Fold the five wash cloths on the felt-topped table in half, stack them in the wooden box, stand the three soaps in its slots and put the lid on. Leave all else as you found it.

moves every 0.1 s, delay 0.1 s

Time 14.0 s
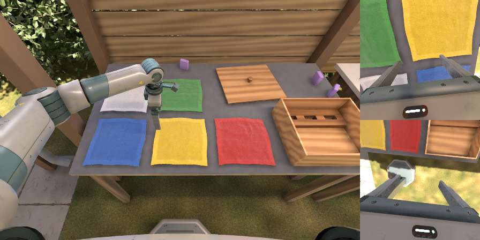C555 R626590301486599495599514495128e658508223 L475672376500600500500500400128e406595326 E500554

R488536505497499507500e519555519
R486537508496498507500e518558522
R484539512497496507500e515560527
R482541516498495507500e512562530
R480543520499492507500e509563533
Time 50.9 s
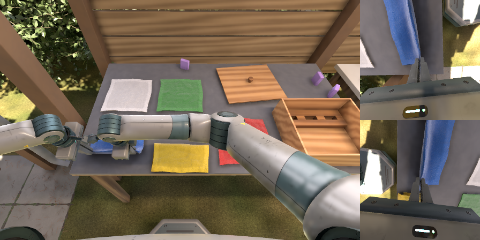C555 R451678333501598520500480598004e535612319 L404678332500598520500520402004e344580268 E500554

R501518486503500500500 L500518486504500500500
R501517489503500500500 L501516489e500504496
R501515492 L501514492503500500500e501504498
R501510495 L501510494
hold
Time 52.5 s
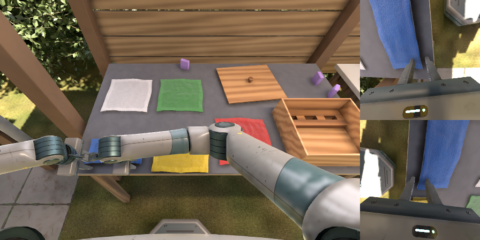C555 R451685324501597525500475597034e535618314 L404685324499597525500525403035e343582263 E500554

R501485499 L500485499
R501480499 L501480499
R501477499 L501477499
R501476499 L501476499
R501477499 L501477499
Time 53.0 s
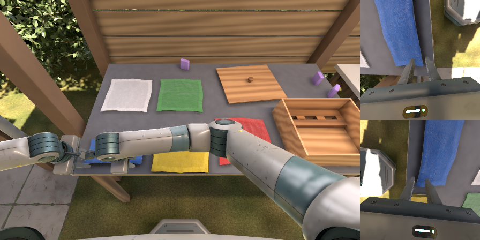C555 R451679324501597525500475597034e535617315 L404679324499597525500525403035e342579262 E500554

R501483499 L501483499
hold
hold
L501498499
hold
hold
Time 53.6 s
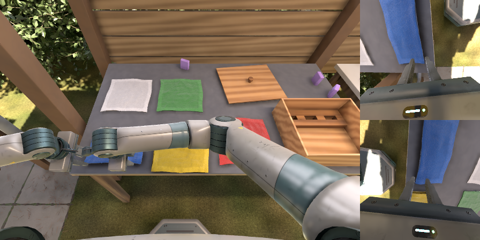C555 R451674324501597524500476597034e534615317 L404674324499597525500525403035e341577261 E500554

R504499506499501501500 L505499508499501500500
R508500512498503501503 L510499517498503500500
R513500520497505501500 L515500528498505500500
R515501524497507501500e513494508 L518500534497507501503
R517500528497508501500e514493508 L521500540497508501500
R518500530497508501500 L522499544496508501500
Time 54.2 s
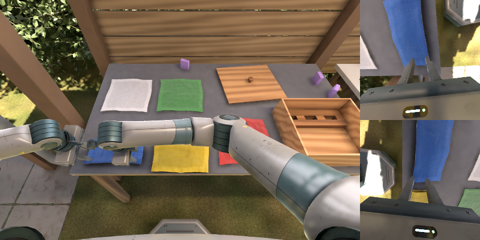C555 R454674329501598522505478597037e538614318 L407675331501597523496523403037e344580267 E500554

R520500533496509501500 L524499548496509501500
R521500536496509502500 L526500551496509502500e529513550
R523501539496510502503 L528500554496510502500
R524501540496510502500 L529500556496510502500
R525501541495511502500 L530499558495511501503
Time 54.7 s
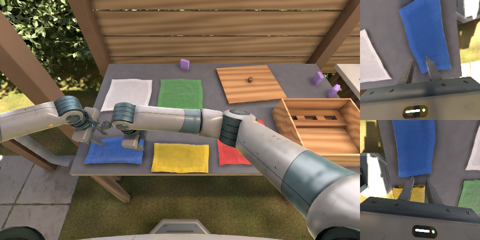C555 R461675343502599516517484597041e544612321 L416676350501599517483517403038e354586285 E500554

R525501541495511502500 L530500558495511501500
R524500541495511501500 L530500558495511501500
R524500541496511501500 L529500558496511502500
R523500540496511501503 L528499557496511502500
R523500538496511502500 L528499555496511502500
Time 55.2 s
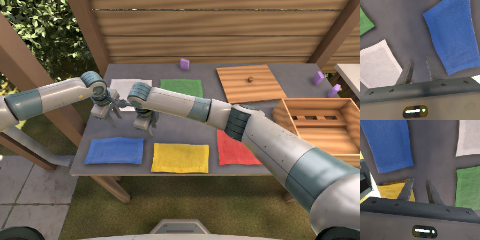C555 R470676359502600509532491594040e549609324 L427676373502600509469509405041e371589305 E500554

R522500536496510502500 L526499552496510501500
R521500534496509502500 L525499548497509501503
R519500531497508501500 L523499544497508501500
R517500528497508501500 L521499540498508501500
R514500524498507501500 L518499536498507501500
